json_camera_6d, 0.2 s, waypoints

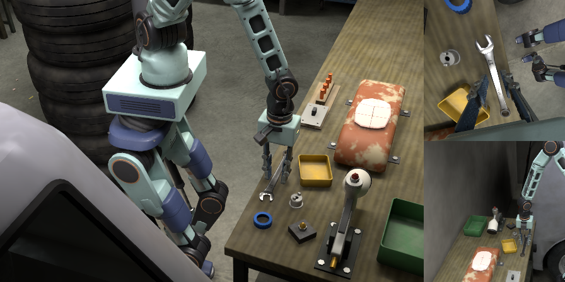R 173 87 1318, 4 80 60, -91 -22 35, 33. Base. Camera 899, -4 -79 -61
{"arm": {"position": [0.173, 0.087, 1.318], "rotation": [-0.416, 0.563, -0.714, -0.909, -0.225, 0.352], "gripper": 0.033}, "base": [0.000, 0.000, 0.000]}

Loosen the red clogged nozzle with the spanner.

{"arm": {"position": [0.173, 0.088, 1.318], "rotation": [-0.416, 0.563, -0.714, -0.909, -0.225, 0.352], "gripper": 0.023}, "base": [0.000, 0.000, 0.000]}
